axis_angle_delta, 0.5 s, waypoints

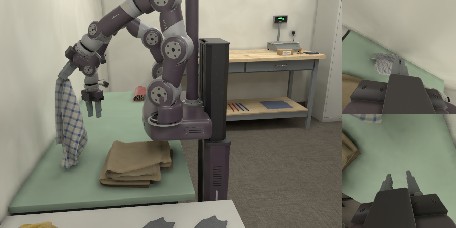R 398 -179 292, 0 0 -100, 89 -46 0, 40. L 440 75 539, 70 -15 -70, 23 -88 42, 3. Base. Camera 75 1228 759, -3 -95 -32, -100 4 -2

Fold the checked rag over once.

right position: 0.0 0.0 0.0; rotation: 0.65 -0.76 0.11 0.4
left position: 0.0 -0.6 1.0; rotation: 0.19 -0.70 -0.69 3.1; gripper: 0.2
base: 0.0 0.0 0.0
